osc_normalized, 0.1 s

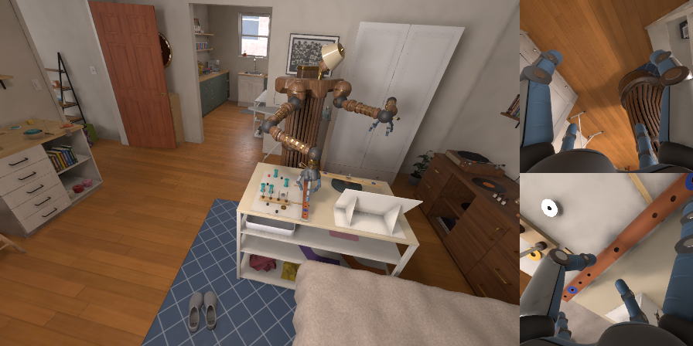R 690 -430 902, 0 0 -100, 56 83 0, 58, tips 0 -39 179, 146 0 158, 0 39 179, -146 0 158. L 250 665 1080, 0 0 -100, 95 -31 0, 195, tips 0 110 179, 110 0 179, 0 -110 179, -110 0 179. Base. Camera 1699 -1247 1790, -78 34 -53, 37 93 6

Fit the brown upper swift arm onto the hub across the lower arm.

[0.000, 0.002, -0.029, 0.000, 0.000, 0.000, 0.41, 0.000, 0.000, 0.000, 0.000, 0.000, 0.000, 0.000, 0.000, 0.000, 0.000, 0.000, 0.000, 0.000, 0.000, 0.000, 0.000, 0.000, 0.000, -1.00, 0.000, 0.000, 0.000, 0.000, 0.000, 0.000, 0.000, 0.000, 0.000, 0.000, 0.000, 0.000, 0.000, 0.000, 0.000]
